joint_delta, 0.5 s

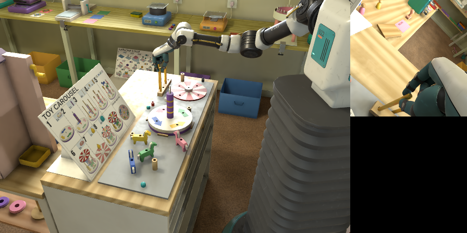R joints 20 46 72 42 -58 2, 508 -584 958, 4 -1 -100, 97 -25 4, 0, tips 15 37 124, 16 56 126, 6 44 68, -9 40 60, -21 39 54. Torso joints 449. Base. Camera 607 792 1652, -10 -81 -58, -99 12 0

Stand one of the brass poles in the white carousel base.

R481495629452418595500t501509497i502491497m500500496r499501497l500501497 B500500500
